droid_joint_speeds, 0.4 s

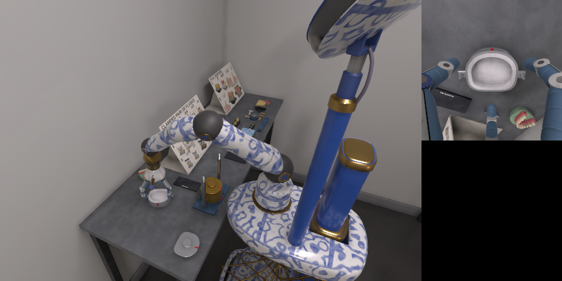R joints -38 46 -34 94 32 50 -7, 549 126 69, 0 0 -100, 100 -4 0, 107, tips 0 -61 146, 53 30 147, -53 31 147. Torso joints 582. Base. Camera -1 727 902, 35 -74 -58, -90 -43 0

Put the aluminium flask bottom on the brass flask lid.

[0.09, 0.17, 0.12, 0.00, 0.09, -0.19, -0.06, 0.24, 0.000, 0.000, 0.000, 0.000, 0.000, 0.000, 0.000, 0.000, 0.000, 0.000, 0.000, 0.000, 0.000]
